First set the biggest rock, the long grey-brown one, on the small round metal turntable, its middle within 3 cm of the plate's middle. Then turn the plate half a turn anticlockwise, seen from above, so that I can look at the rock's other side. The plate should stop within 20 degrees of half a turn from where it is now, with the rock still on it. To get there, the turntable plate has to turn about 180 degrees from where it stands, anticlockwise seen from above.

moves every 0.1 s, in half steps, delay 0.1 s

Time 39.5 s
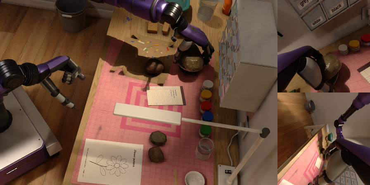C552 R444794481570571488516501599093t527501718i527663719m511576630r483571615l463568604e290768406 L593836575500600494400500494152t527506718i538327719m508327719r478333713l452332687e454777645

L494498506490466497500
L496498506492466498500
L494498506492466498500
L494498504492468498500e509516452
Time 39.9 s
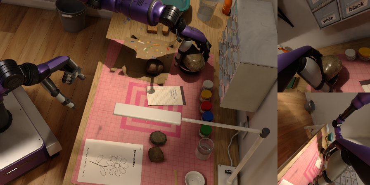C552 R444794481570571488516501599093t527501718i527663719m511576630r483571615l463568604e290768406 L593836576505599485407500464152t527506718i538327719m508327720r478333713l452332687e451783640

L494498504492468498500
L494498504494466496500
L494498502494466496500
L494498502496466496500
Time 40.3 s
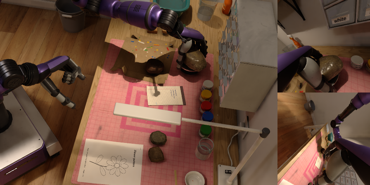C552 R444794481570571488516501599093t527501718i527663719m511576630r483571615l463568604e290768406 L593836576514597481419500441152t527506718i537327719m508327720r478333713l452332687e449788634

L494498502496468496500
L494498502496468496500
L494498502496466498500e519502437
L494498500498466498500
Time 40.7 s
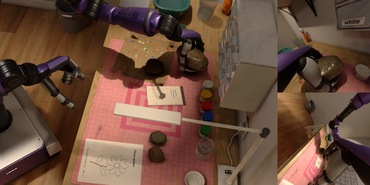C552 R444794481570571488516501599093t527501718i527663719m511576630r483571615l463568604e289768406 L593836576523595481437499422152t527506718i537327719m508328720r478333713l452332687e448793625

L494498500498466498500
L494498500498466498500
L494498500498466498500
L494496500500468498500
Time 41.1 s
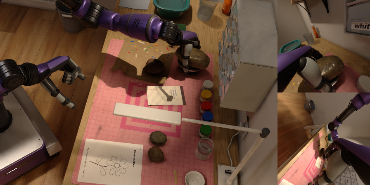C552 R444794481570571488516501599093t527501718i527663719m511576630r483571615l463568604e289768406 L593836576529594485457499410152t527506718i538327719m508328720r478333713l452332687e449794614

L496496500500468498500
L496496500500472500500
L496496500500476500500
L496496500500480500500
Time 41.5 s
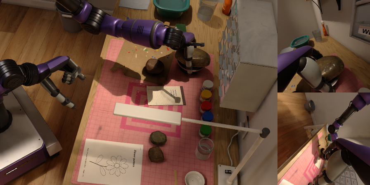C552 R444794481570571488516501599093t527501718i527663719m511576630r483571615l463568604e289768406 L593836576534594493483499402152t526506718i537328719m507328720r478333713l452332687e453792602

L496496502500484500500
hold
hold
L496496502500500500500t500487501i498510501
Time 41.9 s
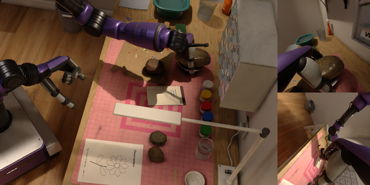C552 R444794481570571488516501599093t527501718i527663719m511576630r483571615l463568604e289768406 L593836576534594497493499400152t526506718i537328719m507328720r478333713l452332687e455790595

hold
hold
hold
hold
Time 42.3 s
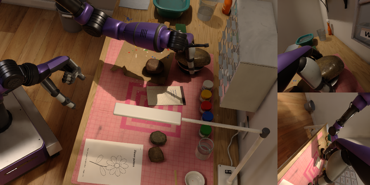C552 R444794481570571488516501599093t527501718i527663719m511576630r483571615l463568604e289768406 L593836576534594497493499400152t527506718i537328719m507328720r478333713l452332687e455790595

Lt499491501i499507501m500502500
Lt500497500i500502500m500501500
Lt500501500i500499500m500499500r500499500l500499500
Lt500502500i500498500m500498500r500497500l500498499
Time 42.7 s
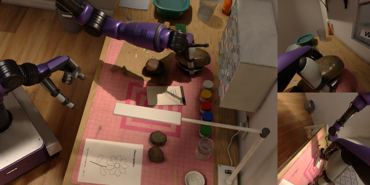C552 R444794481570571488516501599093t527501718i527663719m511576630r483571615l463568604e289768406 L593836576534594497493500400153t527507717i537327719m507328720r478333713l452332686e455790595

Lt500503500i500497500m500496500r500496500l500497499
Lt500505500i500496500m500495500r500494500l500494497
Lt500509499i500492499m500491500r500488500l499489495
Lt500508499r500489500l499490495
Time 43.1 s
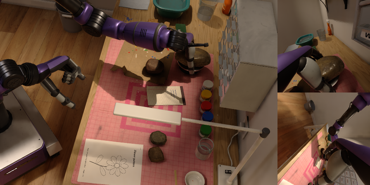C552 R444794481570571488516501599093t527501718i527663719m511576630r483571615l463568604e289768406 L593836576534594497493499400163t527512717i537322718m507323720r478328713l452328685e455790595

Lr500491500
hold
Li500500501
hold
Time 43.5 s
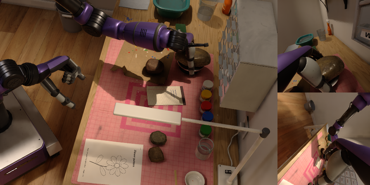C552 R444794481570571488516501599093t527501718i527663719m511576630r483571615l463568604e289768406 L593836576534594497493499400168t527518716i537317718m507317720r478316713l451320680e455790595

hold
hold
L498496502
L496484504
L494470504
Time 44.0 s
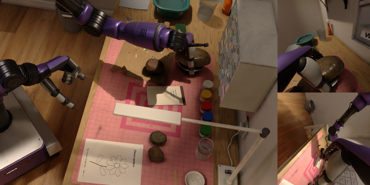C552 R444794481570571488516501599093t527501718i527663719m511576630r483571615l463568604e289768406 L593835576534594497493499400168t527519716i537317718m507317720r478316713l451320680e455790595

L492458504
L490448501
L490436501500500502500
L490426501500502502500
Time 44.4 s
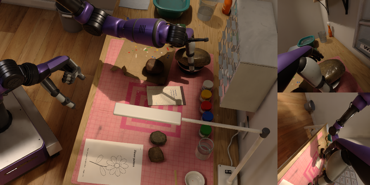C552 R444794481570571488516501599093t527501718i527663719m511576630r483571615l463568604e290768406 L591827577535594497493499400168t527519716i537317718m507317720r478316713l451319680e456790596

L488420503500504502500e526472491
L488422505500510504500e524474501
L489436511502520504500e517480517
L491452516502530506500
